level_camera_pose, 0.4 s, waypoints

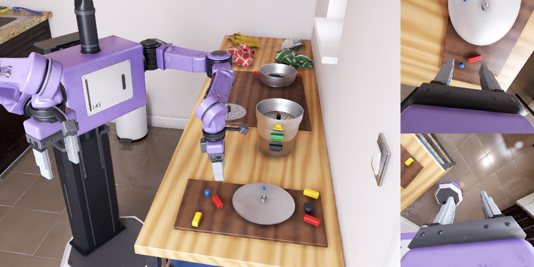R -305 514 713, 0 100 0, -59 0 -81, 60. L 63 748 1009, 14 99 0, -7 1 -100, 60. Base. Camera 871, 0 52 85, 100 0 0
R424628428500600500441500419060 L516687502514599500493501400060 B500500500

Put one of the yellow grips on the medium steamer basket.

L496702476517598496474500404060
